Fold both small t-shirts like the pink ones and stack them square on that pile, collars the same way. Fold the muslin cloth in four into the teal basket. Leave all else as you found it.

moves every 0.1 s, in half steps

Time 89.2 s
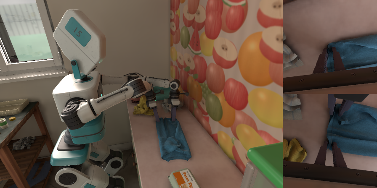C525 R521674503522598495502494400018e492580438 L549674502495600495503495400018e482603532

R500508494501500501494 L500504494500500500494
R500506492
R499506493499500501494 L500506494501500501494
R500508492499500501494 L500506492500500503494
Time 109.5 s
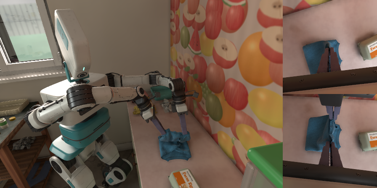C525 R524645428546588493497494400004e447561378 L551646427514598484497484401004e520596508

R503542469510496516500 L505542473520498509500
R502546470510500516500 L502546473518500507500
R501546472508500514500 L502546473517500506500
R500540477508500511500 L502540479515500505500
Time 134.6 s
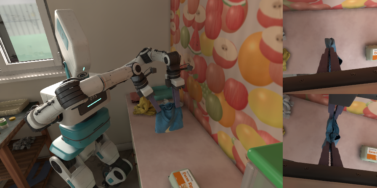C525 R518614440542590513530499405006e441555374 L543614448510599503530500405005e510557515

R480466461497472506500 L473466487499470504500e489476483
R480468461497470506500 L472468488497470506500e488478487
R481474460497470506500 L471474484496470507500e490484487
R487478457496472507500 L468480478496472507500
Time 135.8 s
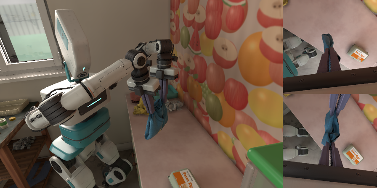C525 R507599411516596522582499443005e435559361 L523599434496600494582500443005e504548508

R496498467490476498500 L476498476490474498500
R498498466492476497500 L476496476490476498500
R498498466492476497500 L475496477492476497500
R498498466490476498500 L475498477492476497500
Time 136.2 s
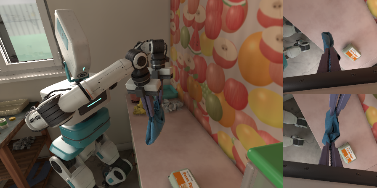C525 R507598404514597518591494460005e435560359 L517598429500599486591495460005e503546510

R498496466490476498500 L478498477490476498500e486484503
R498496469493478498500 L479496478492478500500
R498498480496486499500 L486496488494486500500
L496500496
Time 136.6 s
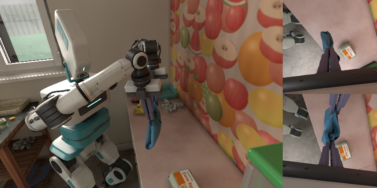C525 R506598397513598515596491474005e434560359 L513598424503598481596492474005e500543511

hold
L500500500
hold
hold
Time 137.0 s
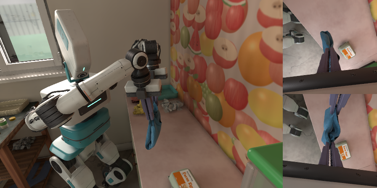C525 R506598398513598515596491475005e434560359 L513598424503598481596492474005e500543511

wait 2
L500500500501498499500
hold
L500500500500500500500
hold
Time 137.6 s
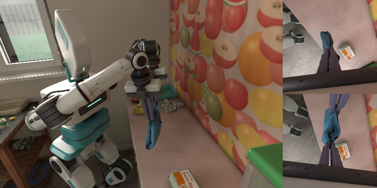C525 R506598398513598515596491475005e434560359 L513598424504598481596492475005e500543510

hold
hold
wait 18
B500500503
B500500508
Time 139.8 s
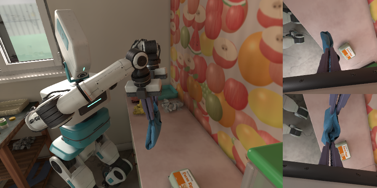C525 R507598398513598515596491475005e435560359 L513598425503598481597492475005e500543511

B500500515
B500500523
R501500501 L501498501 B500500530
B500500536
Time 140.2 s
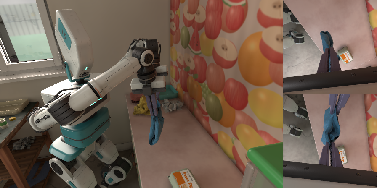C525 R511598407512598516598491483005e441560361 L516598434505598482598492483005e497543517

B500500542
B500500548
B500500553
R500500503500498500500 B500500558
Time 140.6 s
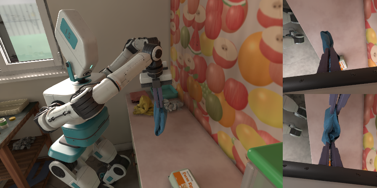C525 R519598424509598517600491498005e456560368 L519598452508598482600492498005e488543531

L500500503 B500500563
B500500568
L500500500500498500500 B500500571
L500500500 B500500574
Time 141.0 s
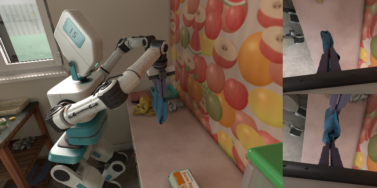C525 R524598450505598519598491520005e475560382 L519598477511598484598492520005e472543547

B500500577
B500500580
B500500581
B500500582
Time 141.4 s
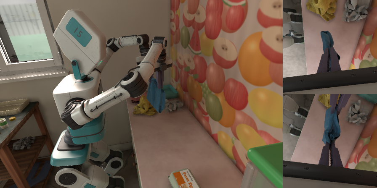C525 R524598481500598519590491544005e492560402 L512598506515598488590492543005e449543562

B500500582
B500500582
B500500581
B500500580
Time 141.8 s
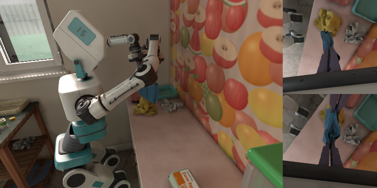C525 R515598512495598519576491565005e505560427 L497598533517598492576492565005e423543571

B500500578
B500500575
B500500571
B500500568
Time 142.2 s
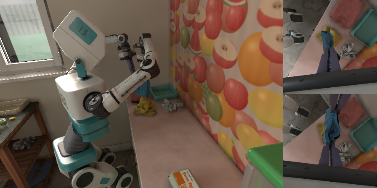C525 R501598536491598517559491580005e510560452 L479598553519598496559492580005e397543573

B500500564
B500500559
B500500554
L501500499 B500500549
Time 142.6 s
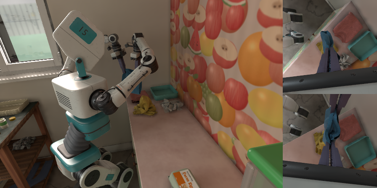C525 R487598553488598515544491590005e510560473 L462598565519598499544492590005e377543570

B500500543
R501500499 B500500536
B500500530
B500500523
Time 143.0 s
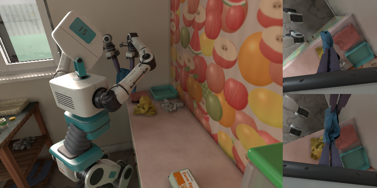C525 R477598561486598514534491594005e509560485 L451598571519598502534492594005e364543566

B500500516
R501500499 L501500499 B500500510
hold
hold
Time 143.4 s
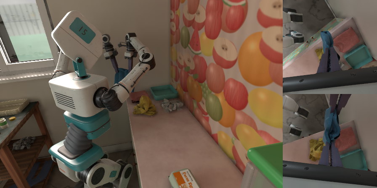C525 R474598563486598514531491595005e508560489 L448598572519598502532492595005e361543565

hold
hold
hold
hold
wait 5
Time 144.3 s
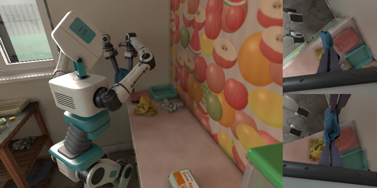C525 R474598563486598514532491594005e508560489 L448598572519598502532492595005e361543565

R515508527507490496500 L514508517507488496500
R531516556516478493500 L528516534516478493500
R536520566519476493500 L533520540520476492500
R537520564520476492500 L533518540520476492500
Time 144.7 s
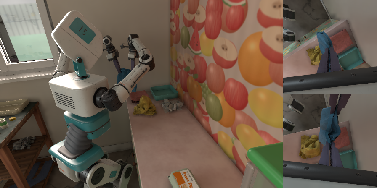C525 R480601573487597521519482597005e507563491 L453601578522597514519482597005e363542564

R536518563521476491500 L532516539520476492500e522486482
R536518563520476492500 L532518539520476492500e526484481
R534522564523480495500 L530522543524478493500e531488484
R530528566524482496500 L530528546524482496500e537494487
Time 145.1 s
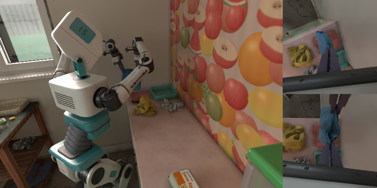C525 R487605587488593533501466594005e507568494 L460605587523592533500466594005e370540561

R528530564526484498500 L530530546524484496500e543496484
R527530563526484498500 L527530546526484498500
R529528561526484498500 L527530546526484498500
R524528560526486498500 L526528544524484496500e548520501
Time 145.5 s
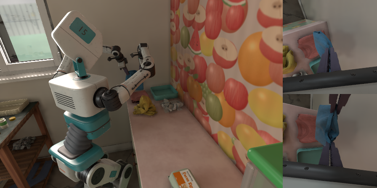C525 R494612601484586548488450586005e508576496 L466612597519583552489449585005e381540557

R518526547518492499500 L519524534518490499500e535522508
R511524534513496499500 L512522527513496499500e524516505
R505520528511496500500 L507520524510496499500e515518510
R507522527510496502500 L505522523508496500500e515526516
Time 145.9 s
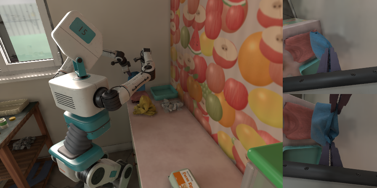C525 R497617610482580557484440578005e508581498 L470617604516577562483440579005e387545559

R507522527508498500500 L508522523510498502500e517524512
R507520524508498500500 L507520521510498502500e515522510
R503512514 L503512514
R501504504503500500500 L501504504
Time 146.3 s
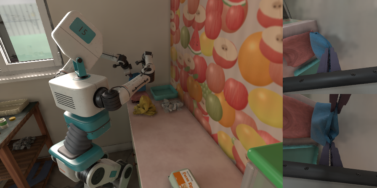C525 R498622614480577561483436575005e507585500 L471622608514574566483436575005e390549562

L500500500501500499500
hold
R500500500
hold
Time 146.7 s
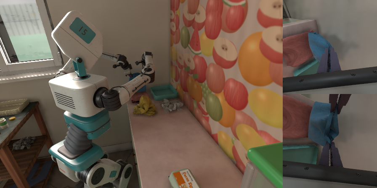C525 R498622615480576562483435574005e508585499 L471622608515573567482436575005e389549562

hold
hold
hold
hold
